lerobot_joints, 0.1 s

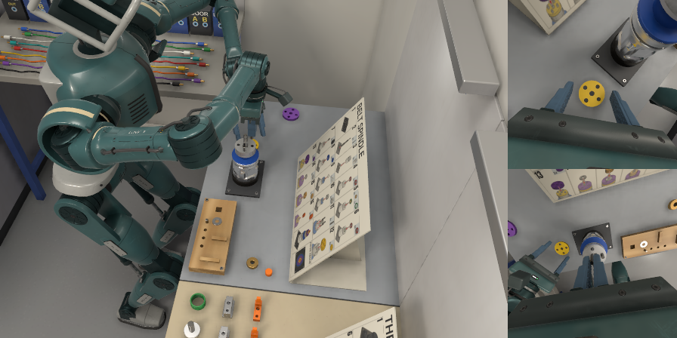R joints 112 15 -101 98 -69 83 79, 405 -3 200, -1 -1 -100, 1 -100 1, 6. L joints 89 59 -111 129 -114 45 18, 385 126 47, 25 -43 -87, -86 -50 0, 68. Torso joints 372. Base. Camera 517 -911 1103, -8 65 -76, 99 13 1
{"right_j1.pos": 112.4, "right_j2.pos": 15.0, "right_j3.pos": -101.1, "right_j4.pos": 97.9, "right_j5.pos": -68.9, "right_j6.pos": 83.2, "right_j7.pos": 79.0, "right_grip.pos": 6, "left_j1.pos": 88.9, "left_j2.pos": 58.5, "left_j3.pos": -110.9, "left_j4.pos": 128.8, "left_j5.pos": -113.9, "left_j6.pos": 44.5, "left_j7.pos": 17.6, "left_grip.pos": 62, "t1.pos": 372.4, "forward.pos": 0.0, "left.pos": 0.0, "turn_left.pos": 0.0}

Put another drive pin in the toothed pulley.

{"right_j1.pos": 112.4, "right_j2.pos": 15.1, "right_j3.pos": -101.1, "right_j4.pos": 98.0, "right_j5.pos": -68.9, "right_j6.pos": 83.1, "right_j7.pos": 79.1, "right_grip.pos": 0, "left_j1.pos": 88.9, "left_j2.pos": 58.5, "left_j3.pos": -110.9, "left_j4.pos": 128.8, "left_j5.pos": -113.9, "left_j6.pos": 44.5, "left_j7.pos": 17.6, "left_grip.pos": 62, "t1.pos": 372.4, "forward.pos": -0.2, "left.pos": 0.0, "turn_left.pos": 0.0}
